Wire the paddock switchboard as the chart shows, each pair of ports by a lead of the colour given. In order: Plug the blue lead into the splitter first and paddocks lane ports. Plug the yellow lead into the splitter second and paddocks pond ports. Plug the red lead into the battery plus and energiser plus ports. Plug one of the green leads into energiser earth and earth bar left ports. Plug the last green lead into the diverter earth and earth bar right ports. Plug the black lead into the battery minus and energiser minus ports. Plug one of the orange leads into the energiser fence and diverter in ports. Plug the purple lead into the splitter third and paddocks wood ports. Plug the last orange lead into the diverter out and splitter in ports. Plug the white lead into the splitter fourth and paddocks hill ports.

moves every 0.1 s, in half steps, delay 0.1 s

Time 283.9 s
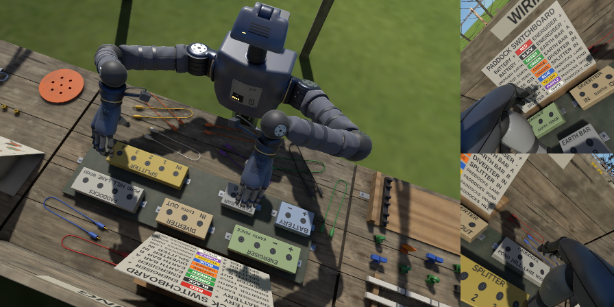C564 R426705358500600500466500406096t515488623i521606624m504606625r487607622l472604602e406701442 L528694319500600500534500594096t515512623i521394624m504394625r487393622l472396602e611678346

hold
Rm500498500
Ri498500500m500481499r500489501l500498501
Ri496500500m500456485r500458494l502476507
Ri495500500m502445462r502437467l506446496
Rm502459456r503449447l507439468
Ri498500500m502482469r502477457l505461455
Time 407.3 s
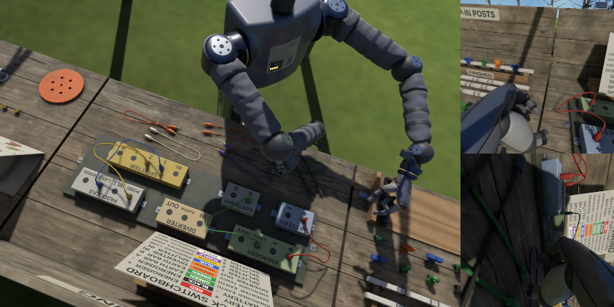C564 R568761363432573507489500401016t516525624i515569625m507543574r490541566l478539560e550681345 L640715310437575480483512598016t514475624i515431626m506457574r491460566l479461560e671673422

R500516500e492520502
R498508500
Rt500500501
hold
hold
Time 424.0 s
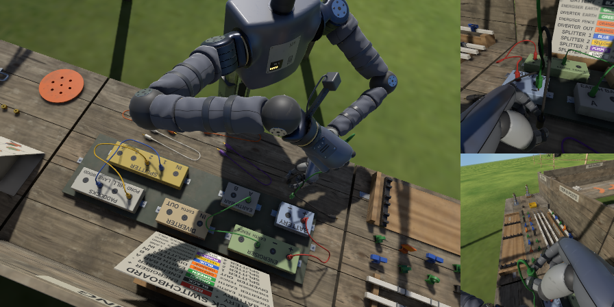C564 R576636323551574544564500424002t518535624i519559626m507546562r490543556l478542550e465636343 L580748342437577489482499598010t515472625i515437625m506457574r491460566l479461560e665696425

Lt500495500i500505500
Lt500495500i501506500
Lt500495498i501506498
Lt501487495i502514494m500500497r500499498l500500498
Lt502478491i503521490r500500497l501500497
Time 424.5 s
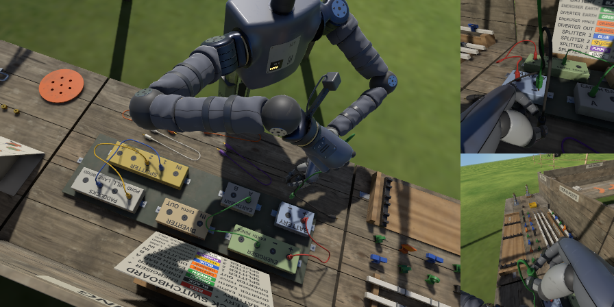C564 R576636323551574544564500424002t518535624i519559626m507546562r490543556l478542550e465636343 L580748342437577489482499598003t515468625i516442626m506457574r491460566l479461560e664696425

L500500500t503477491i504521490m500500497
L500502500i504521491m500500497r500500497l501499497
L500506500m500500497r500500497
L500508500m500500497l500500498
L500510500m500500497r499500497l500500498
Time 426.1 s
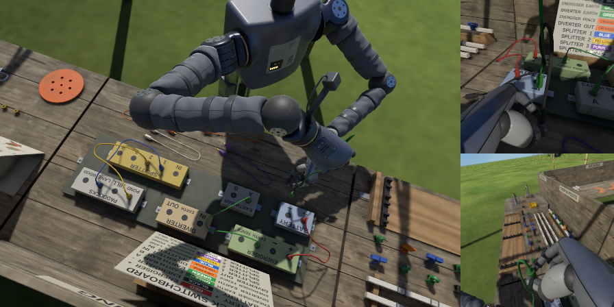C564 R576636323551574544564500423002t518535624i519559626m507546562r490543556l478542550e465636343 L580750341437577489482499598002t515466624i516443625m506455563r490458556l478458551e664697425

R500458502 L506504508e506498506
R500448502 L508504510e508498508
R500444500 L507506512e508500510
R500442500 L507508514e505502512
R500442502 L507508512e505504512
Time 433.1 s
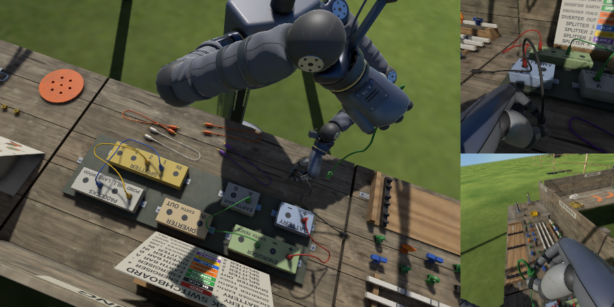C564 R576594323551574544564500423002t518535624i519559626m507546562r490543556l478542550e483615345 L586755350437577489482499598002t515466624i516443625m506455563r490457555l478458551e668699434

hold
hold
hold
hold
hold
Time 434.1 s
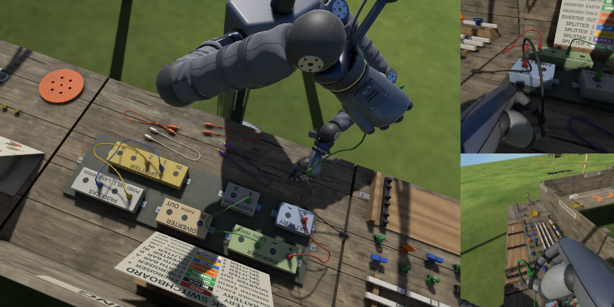C564 R576593323551574544564500423002t518535624i519559626m507546562r490543556l478542550e483615345 L586755350437577489482499598003t516467624i516443625m506455563r490457555l478458551e668699434

L506474508501506480500
L510478510503508470500
L512484510503508466500
L511490512502508464500e499464470
L509494512502508464500e495466468
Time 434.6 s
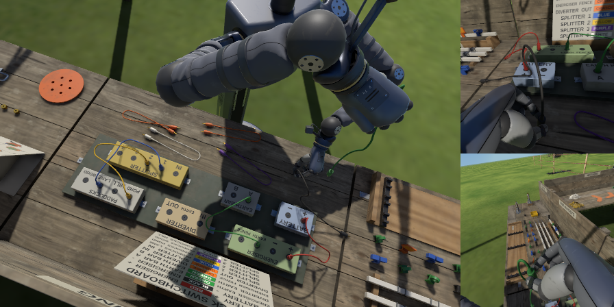C564 R576593323551574544564500423002t518535624i519559626m507546562r490543556l478542550e483615345 L588750352454588493487501599003t517467624i516443625m506455563r490457555l478458551e670691429

L512496510502508464500
L512498510502508464500
L512500510502506464500
L510502510502506464500
L510506510501508466500t501479492
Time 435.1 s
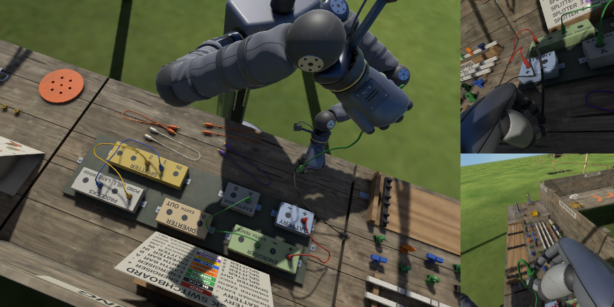C564 R576593323551574544564500423002t518535624i519559626m507546562r490543556l478542550e483615345 L593749356485599496495503600003t517467624i516443625m506455563r490457555l478458551e668684421

L510508508499508466500e479482465
L510510508500506464500
L510510506500506464500
L510512506500508464500
L512514507500508464500
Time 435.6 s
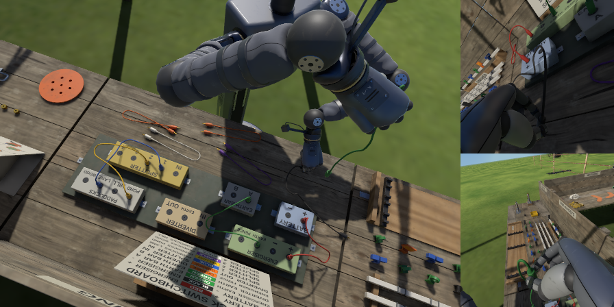C564 R576594323551574544564501423002t518535624i519559626m507546562r490543556l478542550e483615345 L597752358518598496502504600003t516466624i516443625m506455563r490457555l478458551e662681412

L512516507500506464500
L510518506498506464500
L508520506497508466500
L508520504497508466500e465526482
L508522502498506464500e470542493
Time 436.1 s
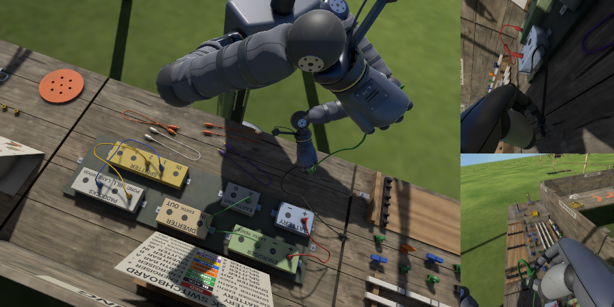C564 R576594323551574544564500423002t518535624i519559626m507546562r490543556l478542550e483615345 L601756359549587492510503599003t516466624i516443625m506455563r490457555l478458551e653682404

L508526502497506466500e472548499
L508526502497506468500e474546503
L508528500499506476500e482544509
L506530498501504486500e491542516
L504522500500502494500e497530514
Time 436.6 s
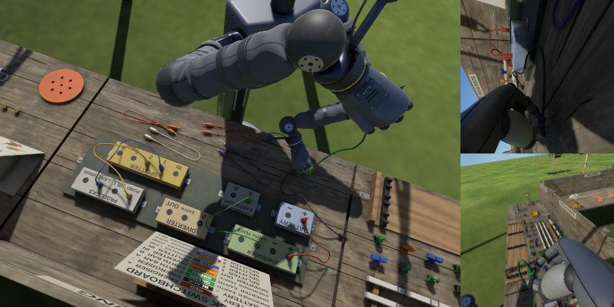C564 R575593323551574544564500423002t518535624i519559626m507546562r490543556l478542550e483615345 L604762359571569487517501599003t516466624i516443625m506455563r490457555l478458551e646694404

hold
hold
L500500500
hold
hold
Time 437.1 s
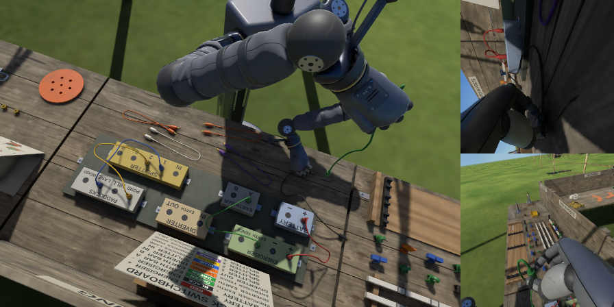C564 R576593323551574544564500423002t518535624i519559626m507546562r490543556l478542550e483615345 L605765359573567487518500598003t516466624i516443625m506455563r490457555l478458551e645698406

Lt501484494i503517493
Lt500494498i501506498
Lt500501500i500499500
Lt500502500i499498500
Lt500503500i499497500
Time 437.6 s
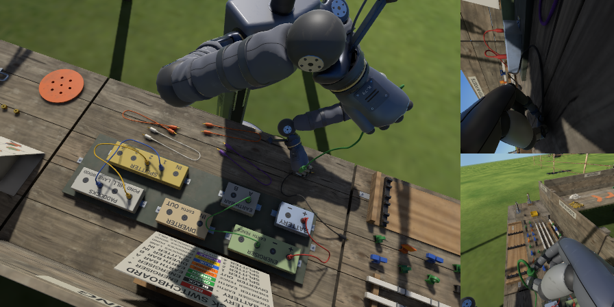C564 R576593323551574544564500423002t518535624i519559626m507546562r490543556l478542550e483615345 L605765359573567487517500598004t516468624i516442626m506455563r490457555l478458551e645698406

Lt500504500i499496500
Lt500508500i500491500m500501505r500502504l500502504
Lt500506500i500493500m500501504l500501503
Lt500502500m500501508r500502507l501502506
Lt499500500r500500504l500500503
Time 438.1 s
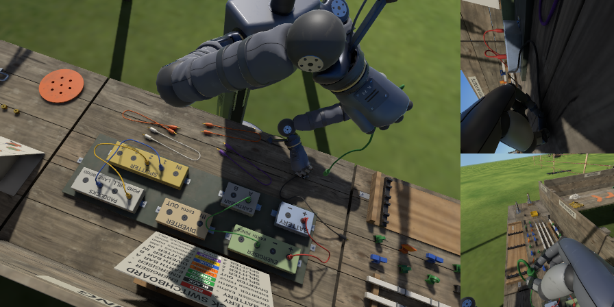C564 R576593323551574544564500423002t518535624i519559626m507546562r490543556l478542550e483615345 L605765359573567487518500598016t516475624i516433626m506456566r490458559l478459553e645698406

L500496500m500499504r500500502l500500503
L500480500m500500502r500500502l500500502e508502508
L500460500m500500502e513504513
L502436502m500500502r500500502
L500424502m500500502r500500502l501500501
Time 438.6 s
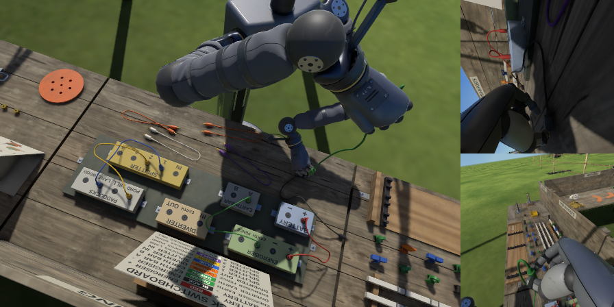C564 R575594323551574544564500423002t518535624i519559626m507546562r490543556l478542550e483615345 L605760359573567487517500598016t515476624i516431626m506457572r490459564l478460558e647698408

L500446500
hold
Lr500501501l500501501
hold
hold
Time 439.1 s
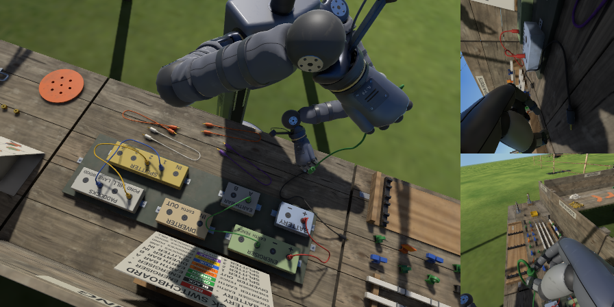C564 R575594323551574544564500423002t518535624i519559626m507546562r490543556l478542550e483615345 L605750359573567487518500598016t515476624i516432626m506457574r490459566l479460559e649694407

hold
Ll501500500
hold
hold
hold
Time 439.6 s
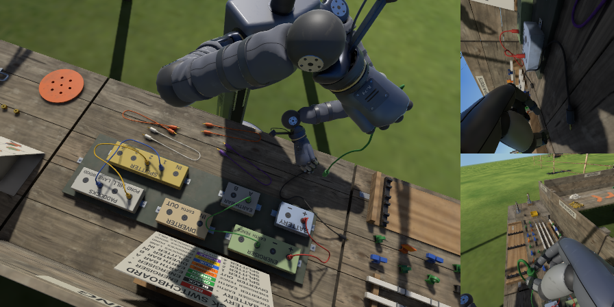C564 R575593323551574544564500423002t518535624i519559626m507546562r490543556l478542550e483615345 L605750359573567487518500598016t515476624i516432626m506457574r490460566l479461560e649694407

hold
hold
hold
hold
hold
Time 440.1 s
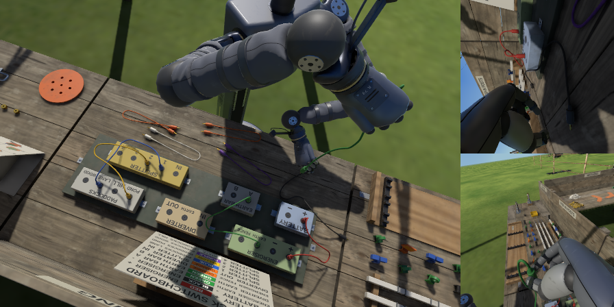C564 R576593323551574544564500423002t518535624i519559626m507546562r490543556l478542550e483615345 L605750359573567487518500598016t515476624i516432626m506457574r490460566l479461560e649694407

hold
hold
hold
hold
hold
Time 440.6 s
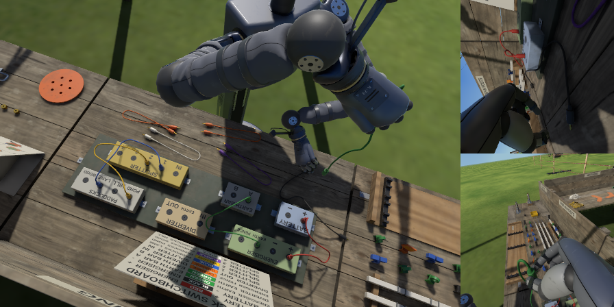C564 R576593323551574544564500423002t518535624i519559626m507546562r490543556l478542550e483615345 L605750359573567487518500598016t515476624i516432626m506457574r490460566l479461560e649694407

hold
hold
hold
hold
hold
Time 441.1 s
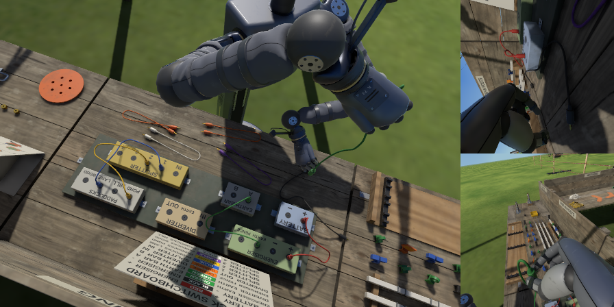C564 R576593323551574544564500423002t518535624i519559626m507546562r490543556l478542550e483615345 L605750359573567487518500598016t515476624i516432626m506457574r490460566l479461560e649694407

hold
hold
hold
hold
hold
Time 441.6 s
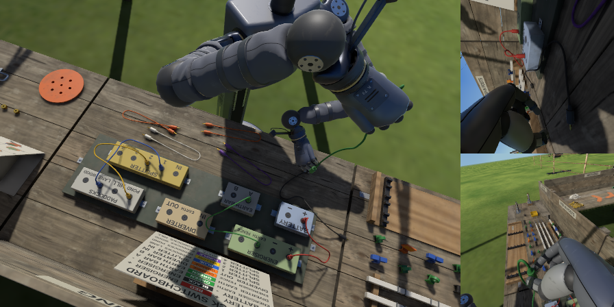C564 R576593323551574544564500423002t518535624i519559626m507546562r490543556l478542550e483615345 L605750359573567487518500598016t515476624i516432626m506457574r490460566l479461560e649694407

hold
hold
hold
hold
hold
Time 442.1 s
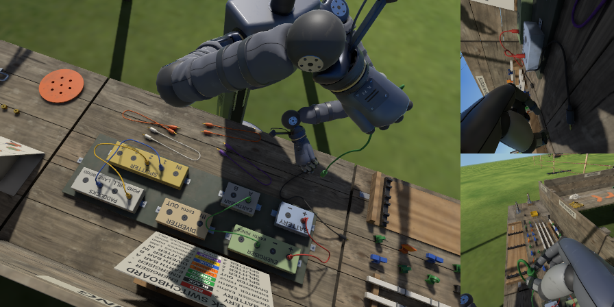C564 R576593323551574544564500423002t518535624i519559626m507546562r490543556l478542550e483615345 L605750359573567487518500598016t515476624i516432626m506457574r490460566l479461560e649694407

hold
hold
hold
hold
hold
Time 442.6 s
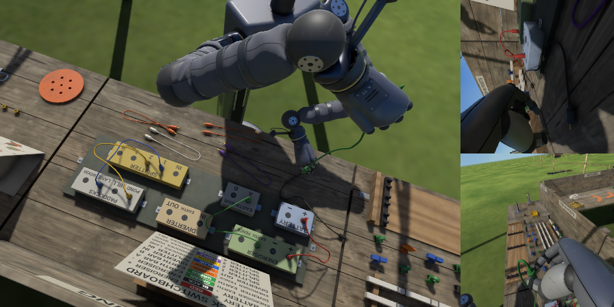C564 R575593323551574544564500423002t518535624i519559626m507546562r490543556l478542550e483615345 L605750359573567487518500598016t515476624i516432626m506457574r490460566l479461560e649694407

hold
hold
hold
hold
hold
